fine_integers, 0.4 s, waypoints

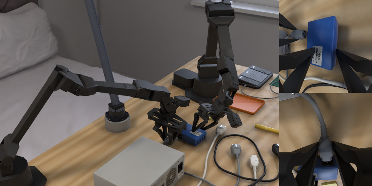R 236 51 29, -2 15 -99, -100 -9 1, 26. L 270 169 35, -29 -48 -83, -9 88 -47, 46. Camera 1051 -752 817, -68 57 -46, 65 76 -3
23622,5071,2850,-22426,20469,1829,2613,27009,16892,3517,233,-27456,7095,4571

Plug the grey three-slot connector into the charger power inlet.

23595,5316,2727,-22425,20584,1773,1611,27004,16909,3513,234,-27449,7097,4377
